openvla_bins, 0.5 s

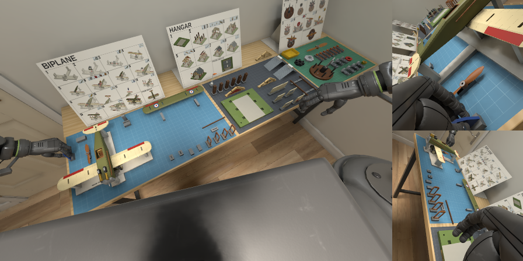R 384 -64 463, 0 48 88, -95 -26 15, 50, tips 13 8 104, 20 70 105, 5 70 105, -8 34 55, -18 33 50. L -559 105 610, 0 46 89, -88 42 -22, 0, tips 13 -32 104, 20 -45 106, 5 -45 105, -8 -34 53, -17 -33 48. Base. Head -12 62. Camera 1423, 0 -47 -88

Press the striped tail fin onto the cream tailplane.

128 128 128 128 128 128 159 128 128 128 128 128 128 128 128 128 128 128 128 128 128 128 128 118 109 128 128 128 0 128 128 128 128 128 128 128 128 128 128 128 126 128 127 125 128 128 128 128 128
